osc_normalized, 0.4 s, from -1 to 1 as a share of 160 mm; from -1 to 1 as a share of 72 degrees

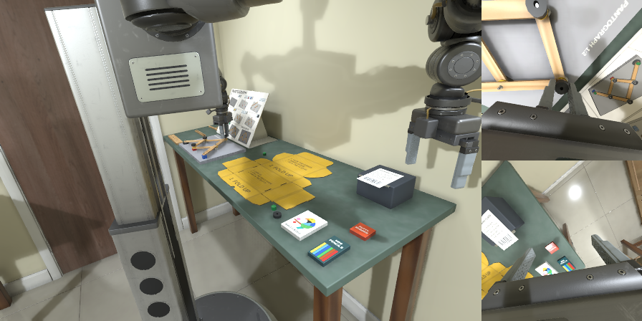R 552 -212 1000, 0 0 -100, 0 -100 0, 110. L 162 728 856, 0 0 -100, 71 70 0, 25. Base. Camera 112 -646 1261, 8 92 -38, 99 -13 -10

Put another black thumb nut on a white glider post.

[0.000, 0.000, 0.000, 0.000, 0.000, 0.000, -1.00, -0.006, 0.001, -0.001, 0.003, 0.000, -0.616, 1.00, 0.000, 0.000, 0.000]
